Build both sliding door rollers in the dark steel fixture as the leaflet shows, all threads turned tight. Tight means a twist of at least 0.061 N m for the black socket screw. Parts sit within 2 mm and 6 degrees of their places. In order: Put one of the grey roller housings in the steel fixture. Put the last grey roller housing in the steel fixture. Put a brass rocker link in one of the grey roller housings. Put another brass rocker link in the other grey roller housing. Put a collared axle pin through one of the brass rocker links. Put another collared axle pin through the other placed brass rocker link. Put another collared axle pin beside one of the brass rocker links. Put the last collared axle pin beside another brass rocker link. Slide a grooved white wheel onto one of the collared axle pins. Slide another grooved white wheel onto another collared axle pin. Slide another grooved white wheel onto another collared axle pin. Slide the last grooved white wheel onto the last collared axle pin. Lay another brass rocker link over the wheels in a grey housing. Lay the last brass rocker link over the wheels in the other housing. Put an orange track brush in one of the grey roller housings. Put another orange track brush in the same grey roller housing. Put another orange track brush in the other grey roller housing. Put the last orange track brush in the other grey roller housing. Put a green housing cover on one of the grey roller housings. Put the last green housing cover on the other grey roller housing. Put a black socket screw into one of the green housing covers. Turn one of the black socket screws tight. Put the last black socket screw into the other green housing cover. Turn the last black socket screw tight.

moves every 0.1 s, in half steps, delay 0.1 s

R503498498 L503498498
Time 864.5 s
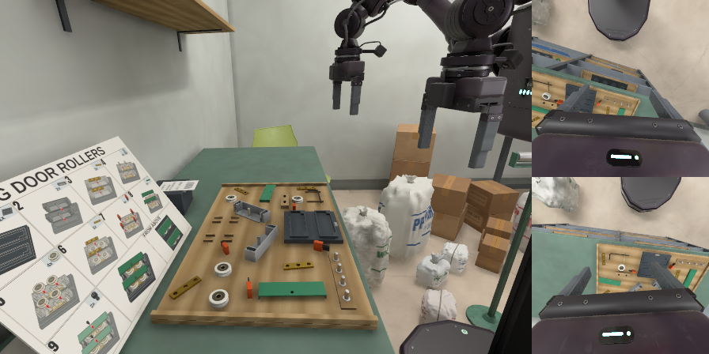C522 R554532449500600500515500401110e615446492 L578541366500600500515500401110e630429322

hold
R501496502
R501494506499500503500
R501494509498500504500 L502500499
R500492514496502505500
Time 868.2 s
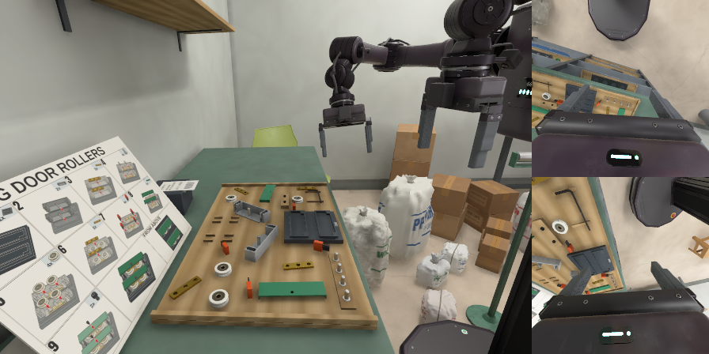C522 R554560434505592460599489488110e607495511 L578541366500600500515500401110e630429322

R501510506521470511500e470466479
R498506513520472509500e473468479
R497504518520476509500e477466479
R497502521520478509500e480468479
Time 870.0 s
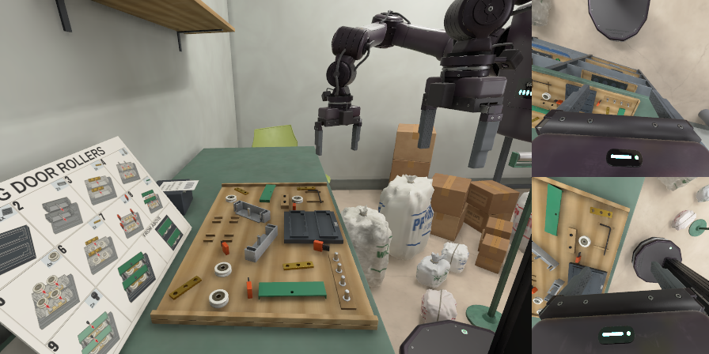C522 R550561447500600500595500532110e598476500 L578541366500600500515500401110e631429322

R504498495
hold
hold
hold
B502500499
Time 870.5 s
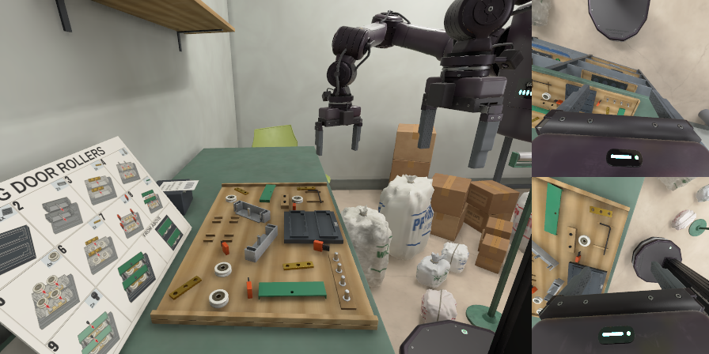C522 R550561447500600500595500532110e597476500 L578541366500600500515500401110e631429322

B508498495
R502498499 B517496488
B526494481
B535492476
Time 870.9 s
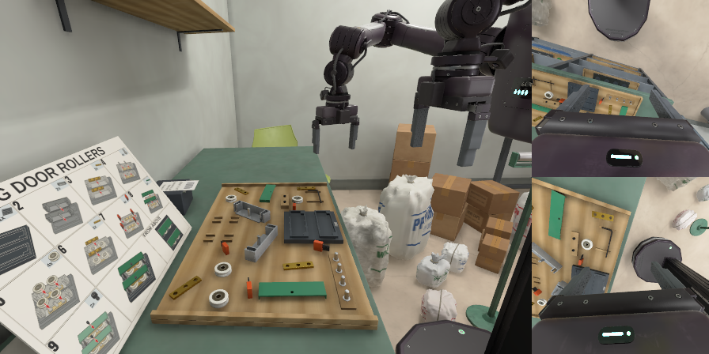C522 R547561450500600500595500530110e595476502 L573541369500600500513500401110e625429323

B541490472
B544489470
B545489469
B544489470
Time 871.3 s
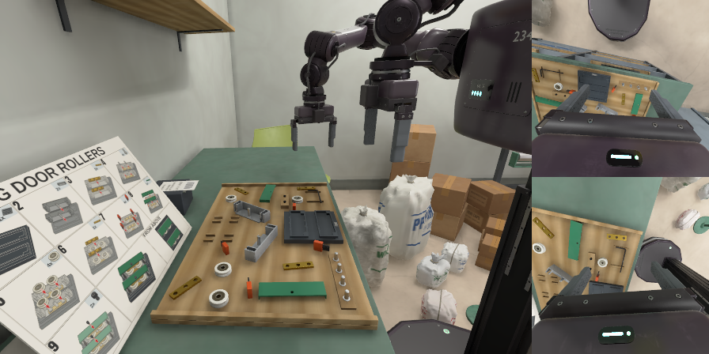C522 R532562463500600500598500521110e587476509 L551541379501600500504500400110e602429329

B540490472
B534491476
B527494481
B518496488
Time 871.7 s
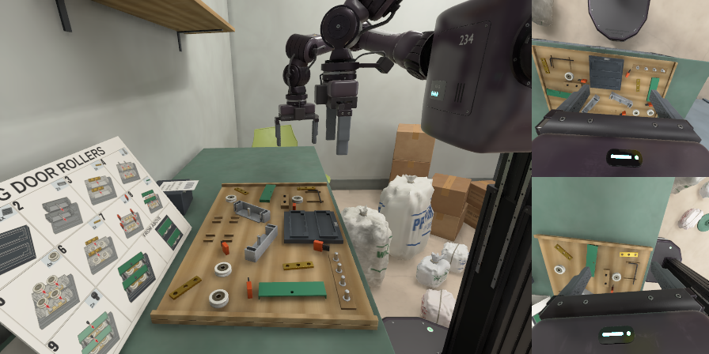C522 R522562476500600500599500513110e580476518 L533541391501600500496500400110e579429336

B508498494
hold
hold
hold
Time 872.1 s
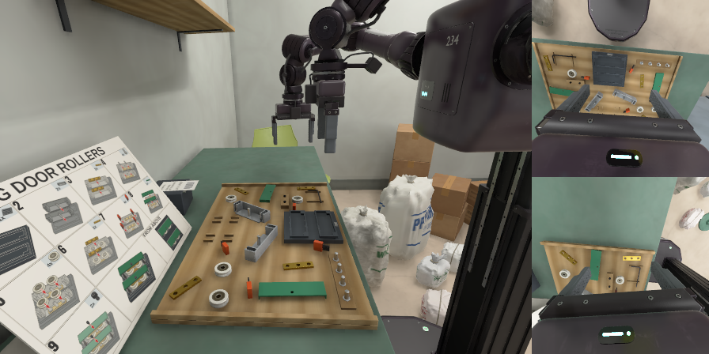C522 R520561478500600500599500511110e578476521 L531541393500600500494500400110e573429339

hold
hold
hold
hold
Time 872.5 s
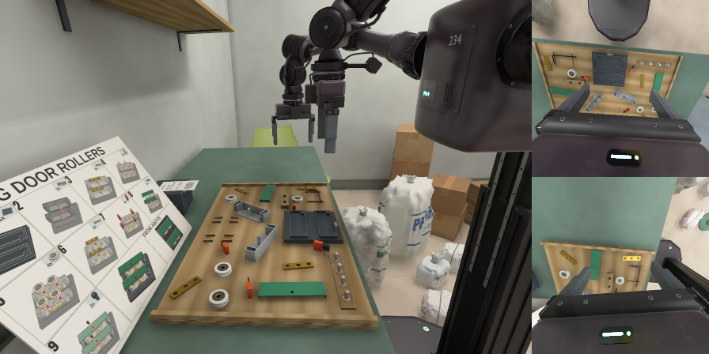C522 R520562478500600500599500511110e578476520 L530541393500600500494500400110e572429339

hold
R503500498 L503502498
R502514499e496514498 L501514497e495516503
R501530497e496530498 L501528497e497532502
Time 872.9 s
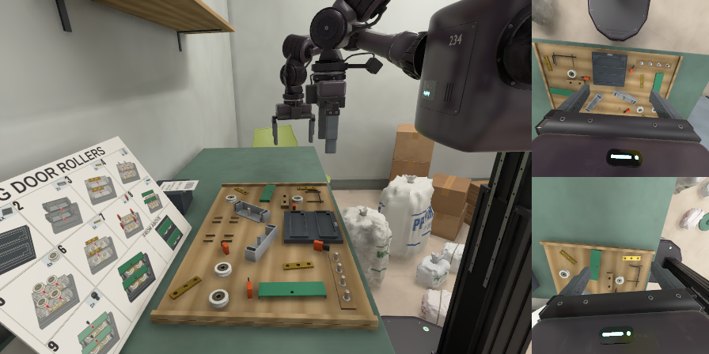C522 R520562478500600500599500511110e578476520 L530542393500600500494500400110e572429339

R501536497e496538498 L502536499e499540503
R502530499e496534498 L502532499e499536503
R503516498e497520499 L502518496e498522501
hold
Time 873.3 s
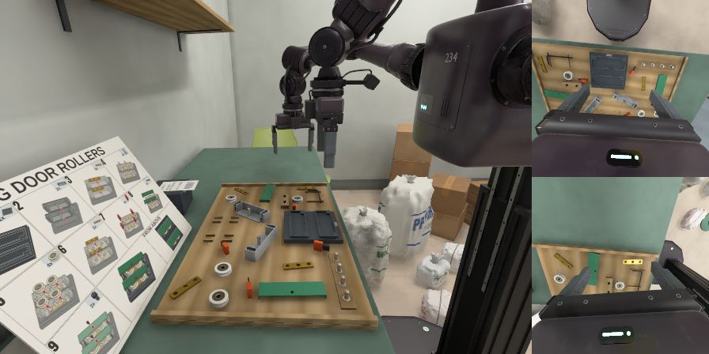C522 R520570478500600500599500511110e578483520 L530549393500600500494500400110e572437339

hold
hold
hold
L502500499
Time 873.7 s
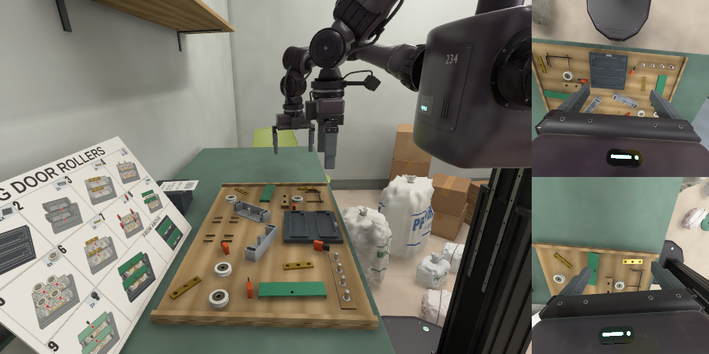C522 R520570478500600500599500511110e578484520 L530549393500600500494500400110e572437339

hold
R502498499
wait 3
L496504493500486500460e480510491
L490508487500468500460e463522478
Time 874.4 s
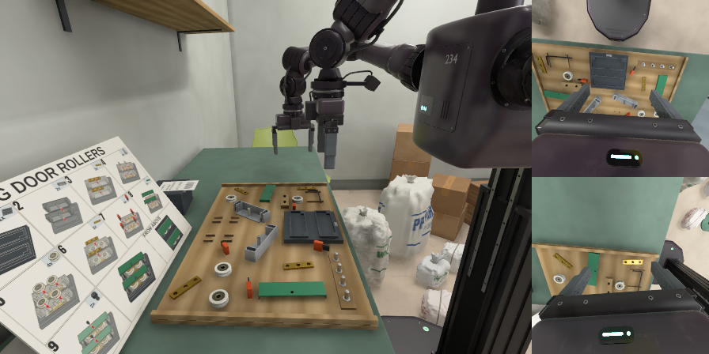C522 R520570478500600500599500511110e578484520 L530549393500600500494500400110e572437339

L482514483500450500460e444536462
L475518478500434500500e437544459
L474520476501428502460e445544464
L474520476501426502460e452542468
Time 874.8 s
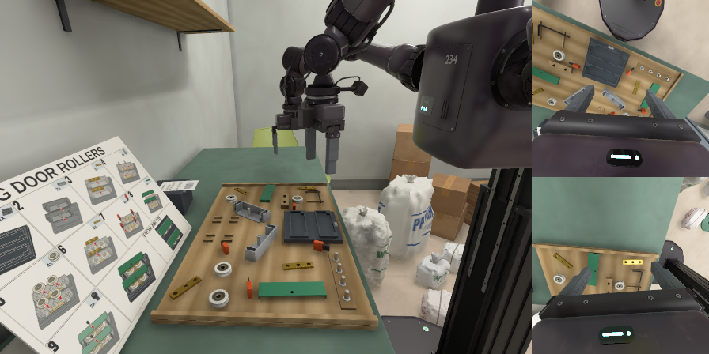C522 R520570478500600500599500511110e578484520 L526553390501600500531500405086e562444331

L475520475500426500467e462536477
R502500496500498500460 L475520475500426500500
R493506481500494500460 L474520476500426500500
R480512463500486500460 L473520475500426500500
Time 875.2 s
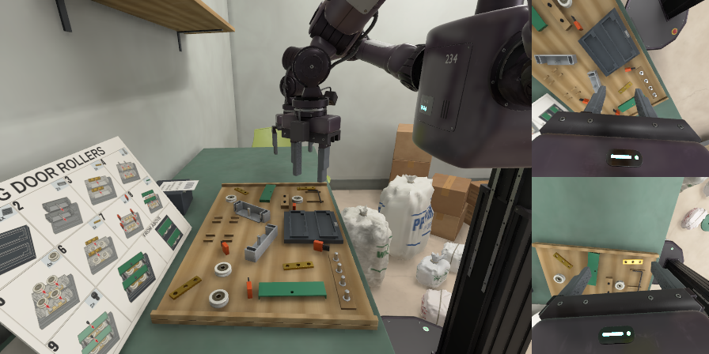C522 R520570478500600500599500512110e578484520 L520557385501600500578500437045e554452325

R464520442500476500500 L471522473500426500500e470542479
R451526425500468500460 L473522475500426500500e470544479
R447530415500466500460 L473520475498426501500
R447530415501464502464 L474520476499426503500
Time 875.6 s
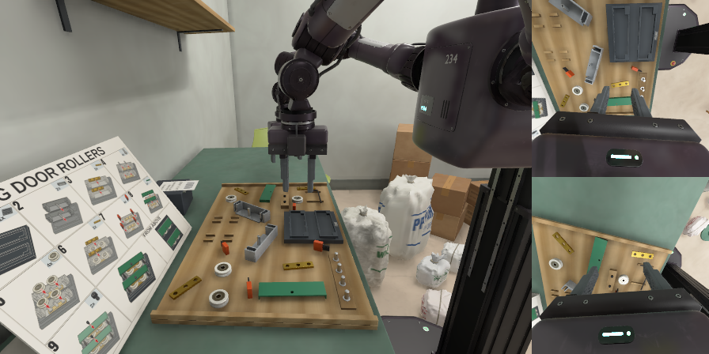C522 R512574466501600500596499529075e565482512 L513562380501600501600499490039e548460320

R448530417499464503500 L476520477501426502500
R447530415498464501500e434510416 L475518475500426500500
R447530415498464501500e439512409 L474520476500426500500
R446530416498464501500e446518406 L474520476498426501500
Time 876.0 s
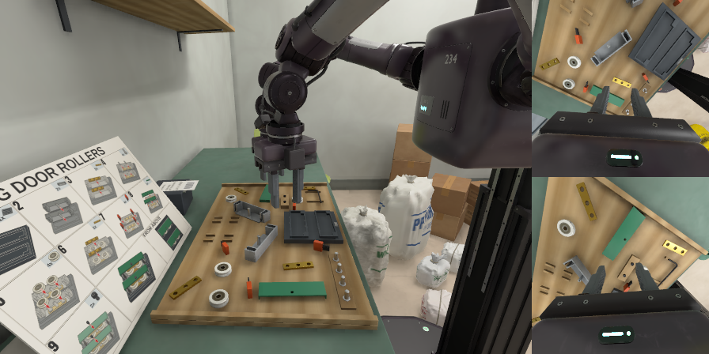C522 R500582447501600500584499554048e549483494 L507567374500600500589499546039e545467316

R448530420500466500500 L473520479498426501500
R454528425501470502500 L473520479501426502500
R466524446499478503500 L475520478501426502500
R482520471499486503500 L476520477500426500500e487524498
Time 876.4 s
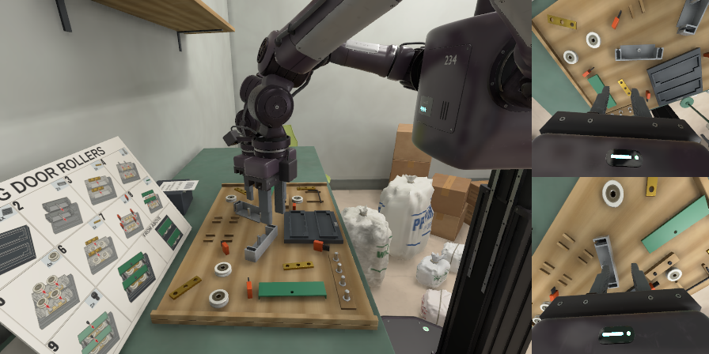C522 R488589429501600501567499574039e539488473 L500572369500600500549500587039e542473314

R495510492 L476518480500424500500
R501502502 L474518481498426501500
L473520479498426501500
L473520479500426500500
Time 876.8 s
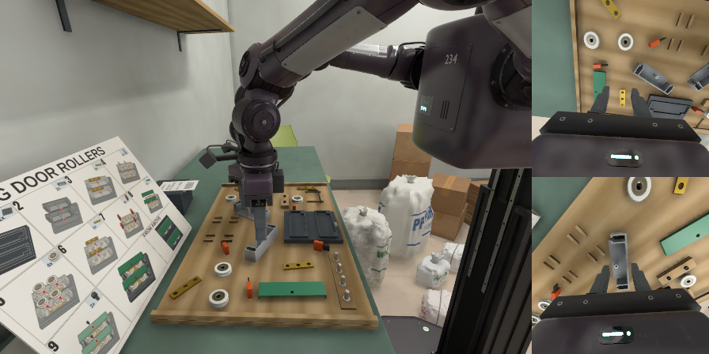C522 R485592425500600500562500578039e537490469 L494577364500600500492500600039e540479312

L474520476500426500500
L475520478500426500500e490524504
R503498501 L475520478500426500500
L476518480498430501500
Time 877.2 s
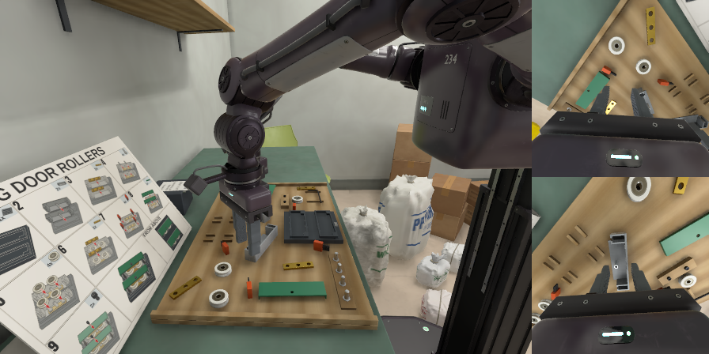C522 R485592425500600500562500578039e537490469 L487582359501600500439500579039e538485311

L483514484498446501500
L488508491501464502500
L495502496501480502500
L502500499
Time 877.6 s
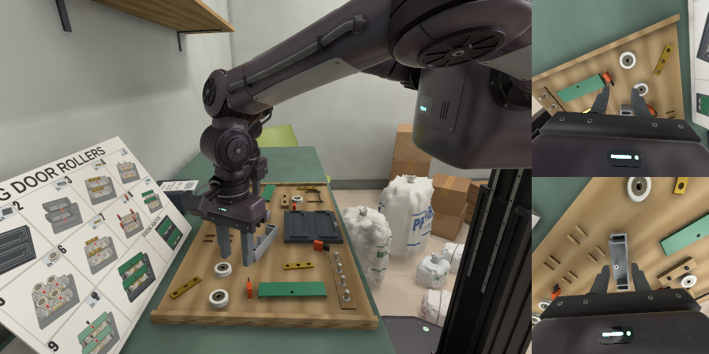C522 R485592425500600500562500578039e537490469 L482585355500600500412500547039e537490311

hold
hold
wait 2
R503500505 L504496502
L505496504
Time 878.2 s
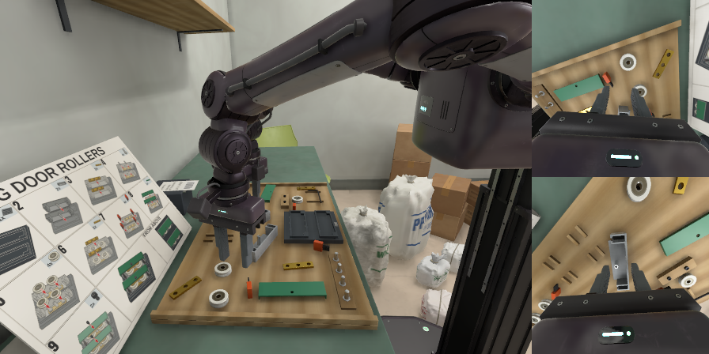C522 R485592425500600500562500578039e537490469 L482585355500600500410500544039e537490311

hold
hold
hold
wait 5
R504508502
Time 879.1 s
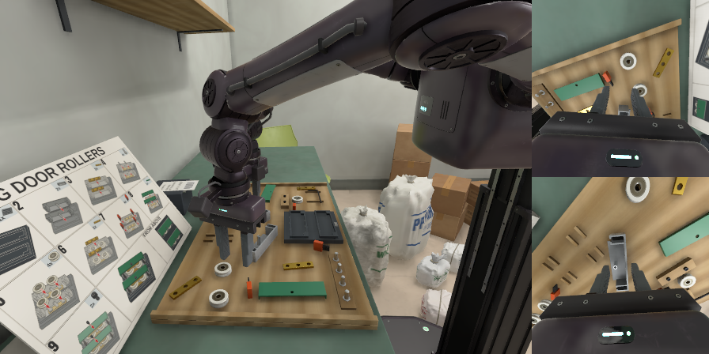C522 R485592425500600500562500578039e538490469 L483585355500600500410500544039e537490311

R502518503
R501522502
R503518501
R503510501
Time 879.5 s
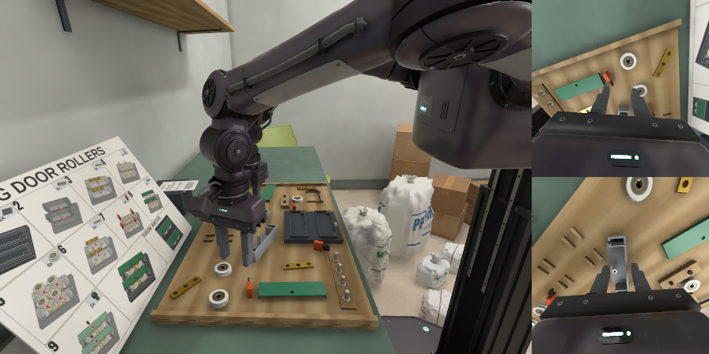C522 R485596425500600500562500578039e537492469 L483585355500600500410500544039e537490311

hold
hold
R503498501500500500461
hold
hold
